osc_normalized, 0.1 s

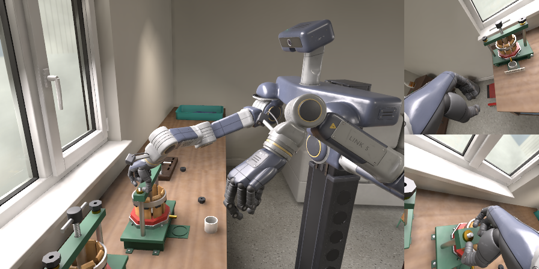R 622 -21 253, 1 -2 -100, 59 -81 2, 21, tips 17 22 107, 17 72 108, 6 43 74, -10 41 64, -21 39 59. L 396 381 403, 0 0 -100, -98 -17 0, 16, tips 15 -31 125, 24 -63 125, 6 -63 125, -10 -41 66, -21 -39 60. Base. Camera 590 855 735, -20 -93 -31, -98 21 1

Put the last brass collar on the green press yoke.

[0.005, 0.003, 0.062, 0.000, 0.000, 0.000, 0.58, 0.000, 0.000, 0.000, 0.000, 0.000, 0.000, 0.000, 0.000, 0.000, 0.000, 0.000, 0.000, 0.000, 0.000, 0.000, 0.000, 0.000, 0.000, 0.000, 0.000, 0.000, 0.65, 0.000, 0.000, 0.000, 0.000, 0.000, 0.000, 0.000, 0.000, 0.000, 0.000, 0.000, 0.000, 0.000, 0.000, 0.000, 0.000, 0.000, 0.000]
